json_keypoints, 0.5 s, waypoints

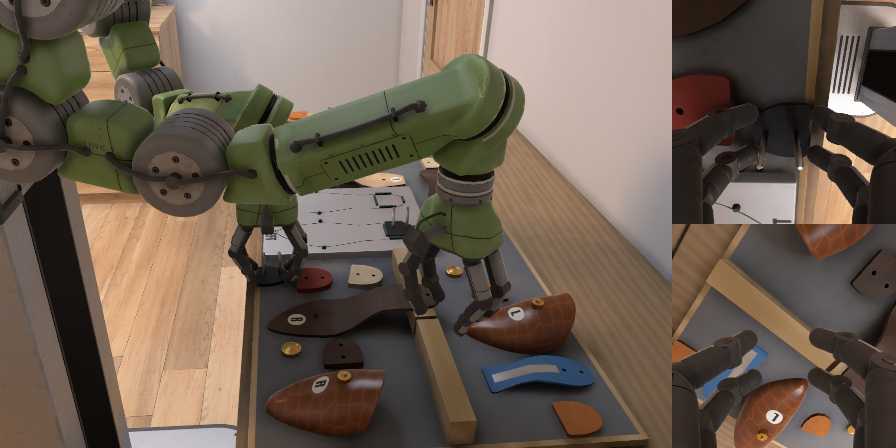R 482 -258 126, 0 0 -100, -67 74 0, 39, tips 18 -28 146, 18 28 147, -18 28 147, -18 -27 146. L 261 -6 26, 0 0 -100, -100 0 0, 40, tips 18 28 146, 18 -28 146, -18 -28 146, -18 28 146. Base. Camera 300 -845 565, 7 87 -48, 100 -7 1
{"right": {"points": [482.2, -258.1, 245.8, 501.6, -280.0, 125.7, 461.7, -235.9, 125.9], "thumb": [18.2, -27.7, 146.4], "index": [18.4, 27.7, 146.7], "middle": [-18.4, 27.6, 146.7], "ring": [-18.4, -27.1, 146.3]}, "left": {"points": [260.8, -6.1, 146.4, 230.8, -6.6, 26.4, 290.8, -6.3, 26.4], "thumb": [18.4, 28.0, 146.4], "index": [18.4, -28.1, 146.4], "middle": [-18.4, -28.1, 146.4], "ring": [-18.4, 28.1, 146.4]}, "base": [0.0, 0.0, 0.000]}

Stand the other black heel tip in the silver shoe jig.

{"right": {"points": [482.4, -258.1, 245.7, 501.9, -280.1, 125.6, 461.8, -235.8, 125.8], "thumb": [18.1, -27.8, 146.4], "index": [18.4, 28.2, 146.7], "middle": [-18.4, 27.3, 146.7], "ring": [-18.4, -27.3, 146.1]}, "left": {"points": [260.8, -5.9, 146.1, 241.4, -6.4, 26.1, 280.4, -6.2, 26.1], "thumb": [18.4, 20.0, 146.1], "index": [18.4, -19.3, 146.1], "middle": [-18.4, -19.1, 146.1], "ring": [-18.4, 19.1, 146.1]}, "base": [0.1, 0.0, 0.000]}
